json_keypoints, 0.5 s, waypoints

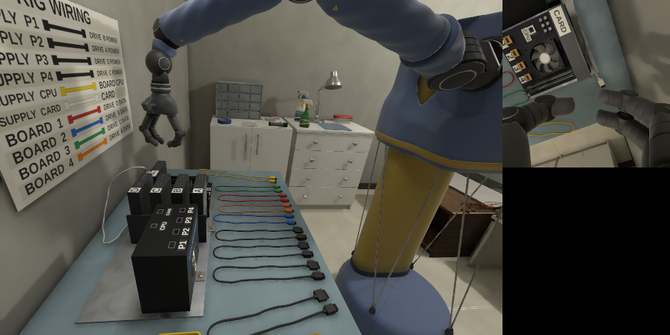R 18 -1138 959, 4 -1 -100, -40 -92 -1, 28, tips 0 -26 159, 15 24 160, -15 24 160. Base. Camera 788 -901 1231, -91 9 -41, 7 100 7
{"arm": {"points": [13.1, -1136.3, 1078.7, 27.5, -1115.6, 959.0, 8.4, -1159.8, 958.7], "thumb": [0.0, -26.2, 158.8], "index": [15.2, 24.5, 160.4], "middle": [-15.2, 24.5, 159.7]}, "base": [0.0, 0.0, 0.000]}

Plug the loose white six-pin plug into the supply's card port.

{"arm": {"points": [2.4, -1158.4, 1037.2, 6.2, -1133.8, 917.4, 11.2, -1181.6, 917.4], "thumb": [0.0, -26.0, 158.8], "index": [15.2, 24.4, 160.4], "middle": [-15.2, 24.7, 159.7]}}
